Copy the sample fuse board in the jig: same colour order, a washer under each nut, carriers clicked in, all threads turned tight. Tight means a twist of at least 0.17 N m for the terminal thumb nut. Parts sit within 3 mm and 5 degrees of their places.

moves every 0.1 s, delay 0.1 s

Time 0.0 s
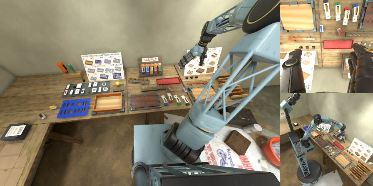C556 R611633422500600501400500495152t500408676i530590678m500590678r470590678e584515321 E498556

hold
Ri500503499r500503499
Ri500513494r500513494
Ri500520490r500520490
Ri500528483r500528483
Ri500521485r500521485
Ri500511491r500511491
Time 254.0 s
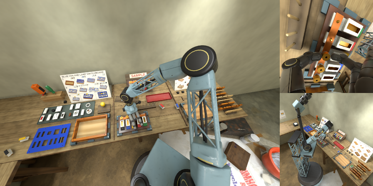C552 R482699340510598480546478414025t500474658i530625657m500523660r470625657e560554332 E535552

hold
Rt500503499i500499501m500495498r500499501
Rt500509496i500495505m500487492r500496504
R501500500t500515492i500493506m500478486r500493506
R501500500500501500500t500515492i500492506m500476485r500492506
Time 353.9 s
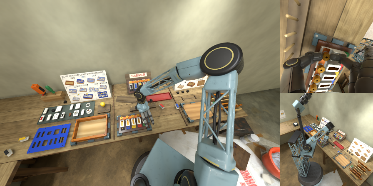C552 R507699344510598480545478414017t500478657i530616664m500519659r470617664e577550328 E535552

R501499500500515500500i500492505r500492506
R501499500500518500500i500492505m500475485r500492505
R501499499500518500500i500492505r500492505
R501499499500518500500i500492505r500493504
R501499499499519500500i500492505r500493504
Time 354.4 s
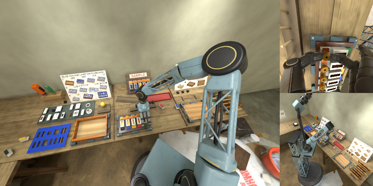C552 R506699344504598479521478405017t500479657i530605671m500519660r470606671e577548326 E535552

R501499500499519500500
R501499500500519500500
R501499499500519500500r500497501
R501499499500518500500
R501499499499512500500r500497501
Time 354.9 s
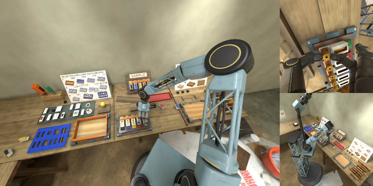C552 R506699344496598479485478404017t500479657i530598675m500519660r470598675e578545324 E535552

R501499499499506500500r500496501
hold
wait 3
Rt500508496m500486493
Rt500499500m500499500
Rm500499500
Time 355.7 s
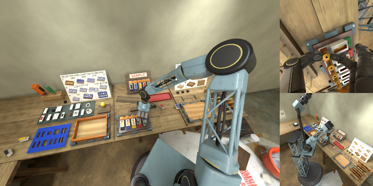C552 R506699344495597478481477404019t500478657i530598675m500520660r470594676e579545324 E535552

Rm500500499
Rt500500499m500500499
Rt500499499i500502499m500501499r500502499
Rt500498500m500503500
Rt500498500
Rt500498500m500502500
hold
R500497500t500499500i500503498r500504498
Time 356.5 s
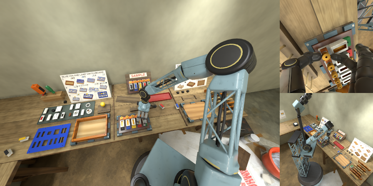C552 R506699344495597478480477405026t500474657i530600675m500524660r470595675e579545324 E535552

R500492500501500500500t500500501i500514491r500516492
R501488499503500499500i500515490r500518490
R501486498505500499500i500516489r500520487
R500487499506500499500i500513490r500513490
R500490499506500499500i500509493r500510492
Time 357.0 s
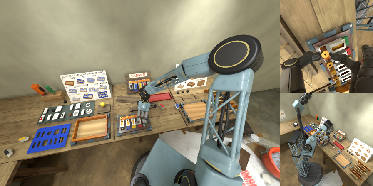C552 R506694344496598483480482404027t500474658i530617664m500524660r470616663e576538318 E535552

R501494499505500499500i500506495
R501496499503500499500r500504497
hold
R501499500
hold
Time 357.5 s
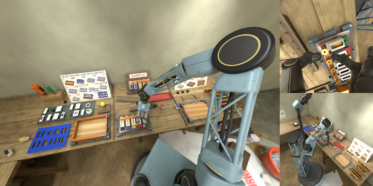C552 R506691344497599489479488403027t500474658i530624657m500524660r470625657e574534315 E535552

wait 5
R501500499
hold
hold
hold
Rt500498503m500502503
Rt500485513m500516513
Rt500462521m500540520
Rt500446516m500551515
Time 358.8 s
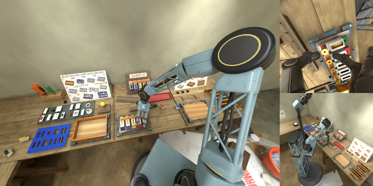C552 R506691344497599489479488403059t500459671i530624657m500542674r470625657e574534315 E535552

Rt500452506m500544505
Rt500468498m500528498
Rt500483496m500515497
hold
hold
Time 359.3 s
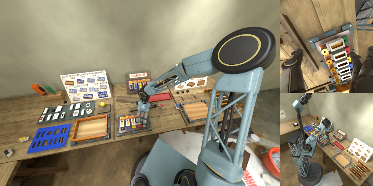C552 R506691344497599489479488403152t500409677i530624657m500589679r470625657e574534315 E535552

R502494500t500502500m500497500
R503489500t500506500m500493500
R508486500501502500500t500509500m500490500
R515487502501505500500t500510499m500490499
R527490505500508499500t500509499m500490499
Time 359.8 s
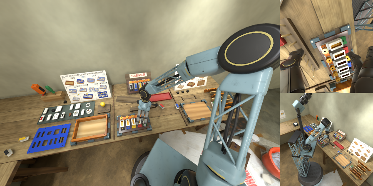C552 R509687344497599490477489403142t500416677i530624657m500581679r470625657e575531312 E535552

R538494506500511499500t500508499m500490499
R546497508500513499500t500507500m500490500
R550499508500514498500t500507500m500490500
R552501509500514498500t500507500m500489500e514495488
R551500509501514498500t500507499m500489500e513495488
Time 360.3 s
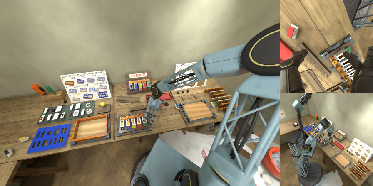C552 R530684349497599490456490411114t500428676i530624657m500565678r470625657e585527304 E535552

R551499509501514498500t500508499m500488500e515497490
R552500509501514498500t500508500m500488501e516498492
R552501509500514498500t500508500m500488500e515500492
R551501509500514498500t500509500m500489500
R551500509501515498500t500510500m500489500
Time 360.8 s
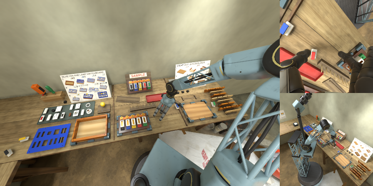C552 R558684354498600492434492425086t500438676i530624657m500547678r470625657e594525297 E535552

R551500509501515498500t500510500m500489500
R551500508501514498500t500509500m500488500
R551501508501514499500t500510500m500488500
R551500509501514499500t500511500m500488500
R552500509501514498500t500512500m500495500
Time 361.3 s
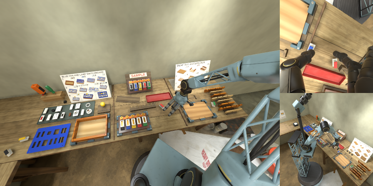C552 R585684360498600494416495446055t500452676i530624657m500530678r470625657e604525293 E535552

R551501509501515498500t500512500m500496500
R551501509501515499500t500512500m500498500
R552500509501514499500t500512500
R552500509501514498500t500502500m500495499
R550501508501514498500t500509497i500496504m500484494r500495504
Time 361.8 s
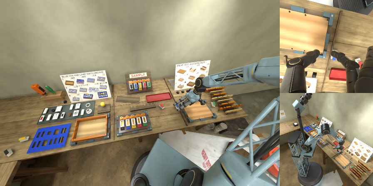C552 R612684365498600496405497470032t500468676i530624657m500524678r470625657e613529291 E535552

R551501509501515499500t500502500i500501500m500501500r500500501
R552501509501514499500t500504500
R551501509501514499500t500500501m500504502
R551500509501514499500t500507498i500498502m500489496r500496504
R551500509501514499500t500501501i500501499m500502501r500501499
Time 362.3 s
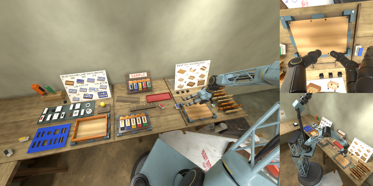C552 R639684371498600497400498497026t500472675i530624658m500521677r470624657e622535291 E535552

R552501508501515498500t500501501
R550502509501515498500
R550501509501514499500i500502498
R551501509501514499500m500501500r500503497
R551501508501514499500r500503497
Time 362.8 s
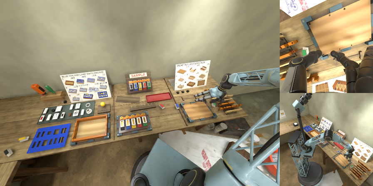C552 R666684376499600499403499524027t500474676i530623659m500524678r470620661e631543292 E535552

R547501508501513499500i500503497r500503497
R540501507501511499500r500503497
R532503505501509499500r500503497
R522507504501506499500r500506494
R513512502501504499500
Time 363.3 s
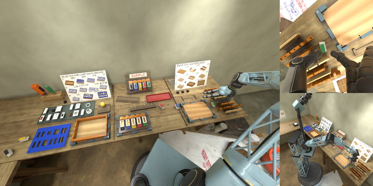C552 R688685380499600500410500545027t500474676i530622659m500524678r470617663e640555296 E535552

R507512501
R502511500
R501508500
R501505499500500500500
R501502499
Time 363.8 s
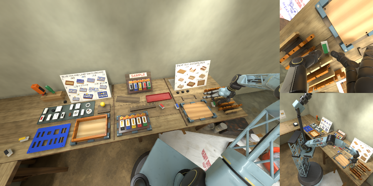C552 R690690381500600500411500546027t500474676i530622659m500524678r470619662e641558297 E535552

hold
hold
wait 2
R502510500500498500500
R503518500500496500500t500501500i500502498m500499500
R503522500500496500500i500503497r500505496
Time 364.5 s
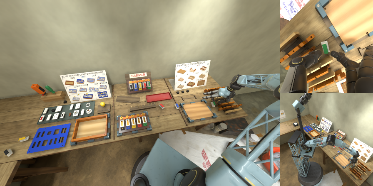C552 R690691381500600500411500545027t500474676i530622659m500524678r470619662e642559298 E535552

R502519500t500502500i500502498m500498500r500506495
R501513500t500503499m500497499
R501509499t500506498i500500499m500491497r500501499
R501505499t500502499i500503497m500498499r500501499
Rt500503499i500502498m500495499r500499500
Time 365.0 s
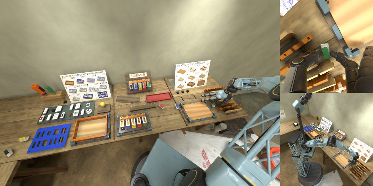C552 R690700381500600500409500542019t500477675i530621661m500520677r470624658e644564299 E535552

Rt500499501i500505496m500504502r500502498
Rt500507498i500504497m500490497r500499501
Rt500516494i500500499m500476489r500494505
Rt500525489i500494504m500464481
Ri500492506m500467482r500492506
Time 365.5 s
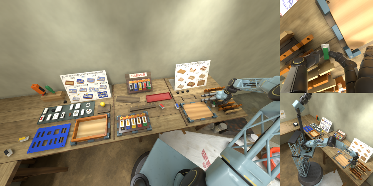C552 R690700381500600500409500542012t500480675i530621660m500516676r470622659e644564299 E535552

R501499500i500492506m500466482r500492506
R501497500i500492505r500492506
R501492500i500492505r500492505
R501485499i500492505r500492505
R501480499i500492505r500492505
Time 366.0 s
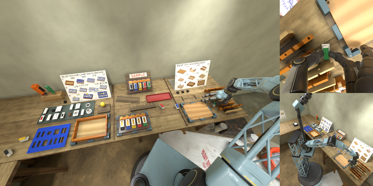C552 R690698381500600500409500542010t500481674i530608669m500515676r470608669e643562298 E535552

R501476499i500492505r500492505
R501476500i500492504r500493504
R501479500
R501485499
R501491499i500497501
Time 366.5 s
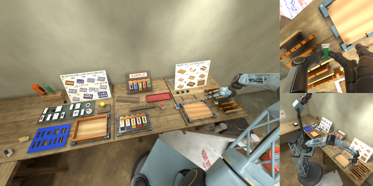C552 R690686381501600501409500542010t500481674i530597675m500515676r470598675e641556296 E535552

R500496500500500501500
hold
hold
R501501499
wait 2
R499494499
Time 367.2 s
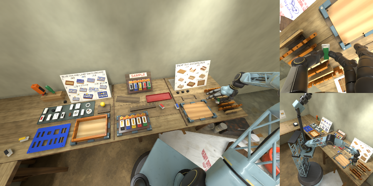C552 R690684381500600500409500542010t500481674i530594676m500515676r470598675e641556295 E535552

R495488498
R483486495500498500500
R468490491500496500500
R452495487500495500500
R442497485500494500500
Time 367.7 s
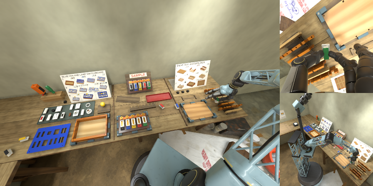C552 R683680379500600501408500539010t500481674i530594676m500515676r470598675e637549293 E535552

R437499484499494500500
R436499483499494501500
R436500483500494501500
R437500483500493501500
R436500483499493501500
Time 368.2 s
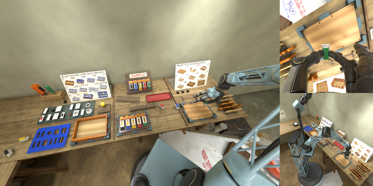C552 R646679369501600501404500528010t500481674i530594676m500515676r470598675e619530288 E535552

R436499484499494501500
R437499484499494501500
R437499484500494501500
R437500484500493501500
R437500483499493501500
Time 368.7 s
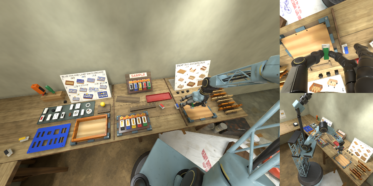C552 R615679361501600501402500518010t500481674i530594676m500515676r470598675e606522286 E535552

R437500483499494501500
R437500484500494501500
R437499483500494501500
R437499483500493501500
R437499484500493501500
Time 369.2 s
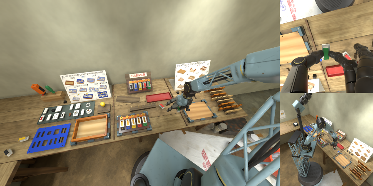C552 R577679351500600501400500505010t500481674i530594676m500515676r470598675e587515285 E535552

R436500484499494501500
R437500483499494500500
R437500483500493500500
R436500483500493501500
R437500484500494501500
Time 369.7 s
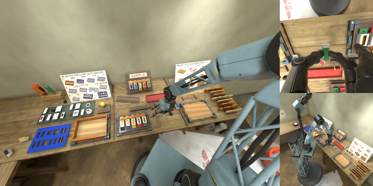C552 R546679343501600500400501493010t500481674i530594676m500515676r470598675e573513285 E535552

R439500484500494501500e467501506
R442500485500494501500
R452501487500495501500
R465504491499496501500
R480510494
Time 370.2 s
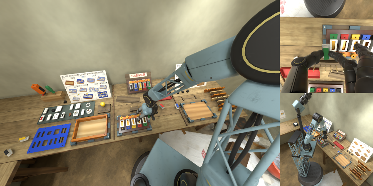C552 R515679334501600501402501483010t500481674i530594676m500515676r470598675e557513287 E535552

R491515497
R498513499
R500507499
R501503500
hold
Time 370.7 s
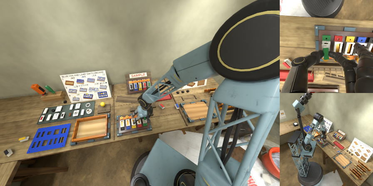C552 R508685332500600500402500481010t500481674i530594676m500515676r470598675e553516293 E535552

hold
hold
hold
R502501500500502501500
R503503500500506503500
R503505500500507503500
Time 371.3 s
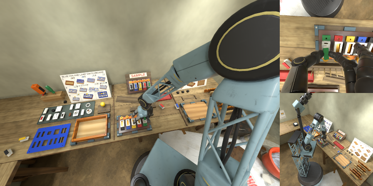C552 R509685333499600500402499482010t500481674i530594676m500515676r470598675e553516293 E535552

R502505499
R500505499
R500505499
R501505499t500523489m500467483r500499500
R501505499
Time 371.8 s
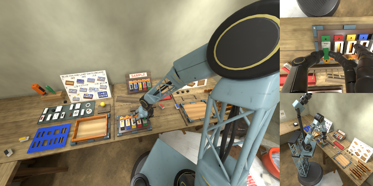C552 R509688333497600500401497488010t500481674i530594676m500515676r470598675e553518295 E535552

R501505500
R501506500r500498501
R501506500
R501499500
hold
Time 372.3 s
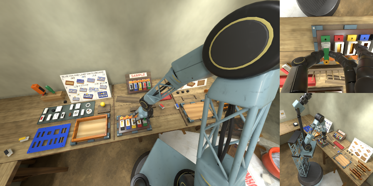C552 R509690333497600500401497488010t500482674i530594676m500516676r470595676e552518297 E535552

hold
R501500499
hold
hold
Rt500518492m500472486
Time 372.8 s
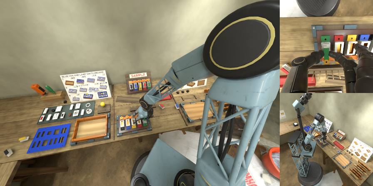C552 R509689333497600500401497488010t500482674i530594676m500516677r470595676e552518296 E535552

R502500500t500507498m500489496
Rt500499500m500500501
R501494499m500501500
R501488499t500499500
R501484499500500499500
R501484499
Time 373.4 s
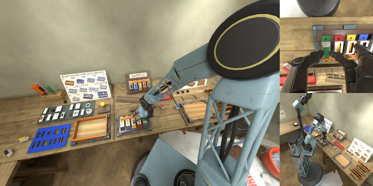C552 R509686333497600500401497488014t500480674i530594676m500518677r470595676e554516293 E535552

R500489500500500499500t500499500i500514493m500502500r500514492
R501494500t500498501i500517491m500503501r500520488
R501497500t500497501i500517490r500520487
Ri500516489m500502501r500515489
Rt500498501i500513490r500511492
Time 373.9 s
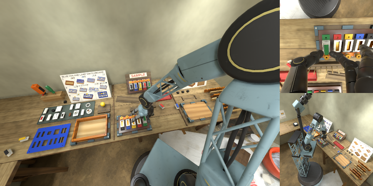C552 R509682333498600500401498488017t500479675i530610668m500520678r470612666e555514290 E535552

Ri500510492
Rr500504497
hold
Rt500501500i500502499m500499500r500501499
R500502500500500499500t500505500m500495500
R500504500501500498500
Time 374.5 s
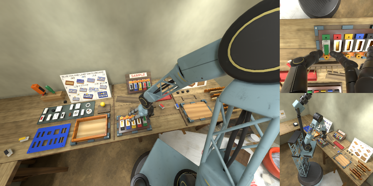C552 R509682333498600500401498488020t500477676i530624657m500520678r470624657e555514290 E535552

Rt500505500m500495500
R500501499t500505500m500496500
Rt500504499i500498501m500493498r500501499
Rt500501500i500499500m500499500
Rt500501500m500498500
